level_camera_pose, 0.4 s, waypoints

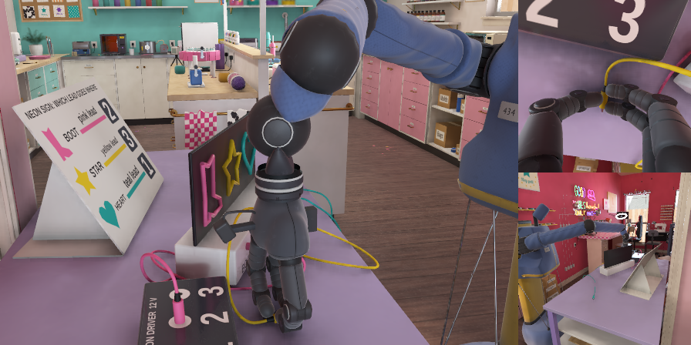R 25 384 575, 1 100 0, -30 0 95, 2, tips 0 -14 159, 15 10 161, -15 11 161. Base. Camera 391, 0 30 95, 100 1 0
R506596394501600500470500595002t500500500i500500500m500500500 B500500500

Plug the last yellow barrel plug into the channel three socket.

R506596394500600500470500595014t500493500i500507500m500506500
